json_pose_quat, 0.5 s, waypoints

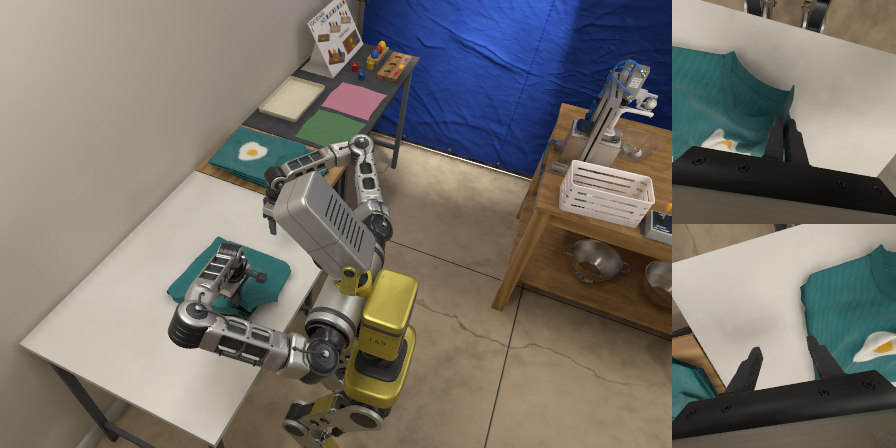R 391 -283 142, 0 0 -100, 6 100 0, 62. L 380 33 129, 2 0 -100, 7 100 0, 5. Base. Camera -155 751 1385, 21 -65 -73, -93 -35 4
{"right": {"position": [0.391, -0.283, 0.142], "rotation": [0.002, 0.032, 0.999, 0.001], "gripper": 0.062}, "left": {"position": [0.380, 0.033, 0.129], "rotation": [0.008, 0.035, 0.999, 0.001], "gripper": 0.005}, "base": [0.000, 0.000, 0.000]}

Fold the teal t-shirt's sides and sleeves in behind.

{"right": {"position": [0.391, -0.282, 0.141]}, "left": {"position": [0.420, 0.041, 0.191], "rotation": [0.024, 0.035, 0.999, 0.000], "gripper": 0.000}}
